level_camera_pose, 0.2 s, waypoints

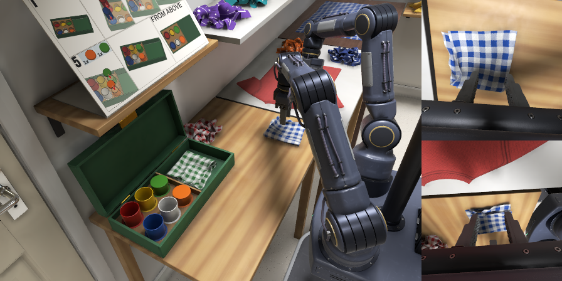R 322 683 1130, -22 90 -38, 87 0 -49, 41. L 224 712 971, 1 100 0, -49 1 -87, 42. Base. Camera 802, -5 64 77, 100 8 0
R581671533478590462587500451041 L556678493501600500451501413042 B500500500

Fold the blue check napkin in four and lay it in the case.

L553677488501600500451500413042
